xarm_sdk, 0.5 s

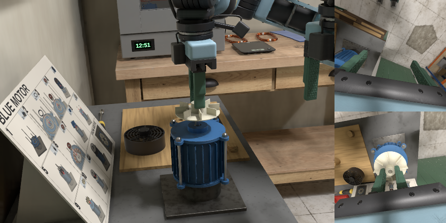R 581 -60 216, 0 -1 -100, 13 99 -1, 23. L 431 144 251, 0 0 -100, 0 100 0, 110. Base. Camera 837 624 479, -25 -90 -36, -95 29 -6
right.set_servo_cartesian([581.1, -60.0, 216.3, -179.7, 0.1, 172.8])
right.set_gripper_position(176)
left.set_servo_cartesian([430.7, 143.9, 250.8, 180.0, 0.0, -180.0])
left.set_gripper_position(850)
base.move(0.0, 0.0, 0.0)

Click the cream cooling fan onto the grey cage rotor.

right.set_servo_cartesian([581.5, -59.5, 209.8, -179.7, 0.2, 172.9])
right.set_gripper_position(1)
left.set_servo_cartesian([430.2, 144.1, 251.1, 180.0, 0.0, -180.0])
